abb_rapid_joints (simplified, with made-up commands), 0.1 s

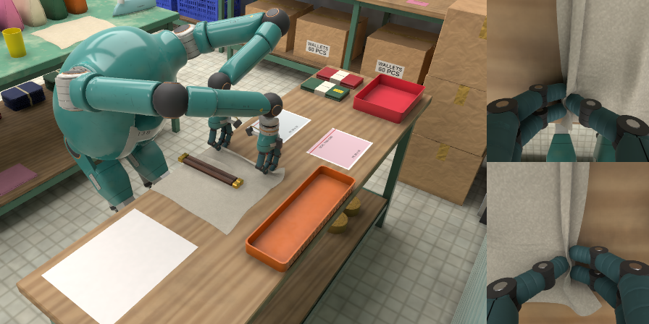R joints 133 23 -101 67 111 -72 -23, 554 81 14, 1 1 -100, -1 100 1, 0, tips 0 -8 142, 12 9 143, -12 9 143. L joints 135 58 -103 134 -87 66 11, 356 89 14, 0 0 -100, 0 -100 0, 0, tips 0 7 142, 12 -8 144, -12 -8 144. Torso joints 327. Base. Camera 1118 -867 867, -46 66 -60, 81 59 3
T_ROB_R: MoveAbsJ [132.7,23.5,-100.7,67.1,110.5,-72.0,-23.3], v10, fine, tool0;
T_ROB_R: g_MoveTo 0.2;
T_ROB_R: Set_thumb [0.0,-8.0,141.6];
T_ROB_R: Set_index [11.5,9.4,143.2];
T_ROB_R: Set_middle [-11.5,9.3,143.4];
T_ROB_L: MoveAbsJ [134.8,58.3,-102.8,134.2,-86.8,65.6,10.9], v10, fine, tool0;
T_ROB_L: g_MoveTo 0.0;
T_ROB_L: Set_thumb [0.0,6.7,142.2];
T_ROB_L: Set_index [11.5,-8.2,143.6];
T_ROB_L: Set_middle [-11.5,-8.2,143.6];
Set_torso [326.8];
Set_base [0.0,0.0,0.0];

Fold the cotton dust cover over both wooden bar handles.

T_ROB_R: MoveAbsJ [132.5,23.3,-100.8,66.9,110.5,-72.1,-23.5], v20, fine, tool0;
T_ROB_R: g_MoveTo 0.0;
T_ROB_R: Set_thumb [0.0,-7.2,141.4];
T_ROB_R: Set_index [11.5,8.2,144.2];
T_ROB_R: Set_middle [-11.5,7.3,144.4];
T_ROB_L: MoveAbsJ [134.6,58.3,-102.9,134.1,-86.9,65.4,10.8], v20, fine, tool0;
T_ROB_L: g_MoveTo 0.2;
T_ROB_L: Set_thumb [0.0,3.7,141.2];
T_ROB_L: Set_index [11.5,-6.2,143.6];
T_ROB_L: Set_middle [-11.5,-6.2,143.6];
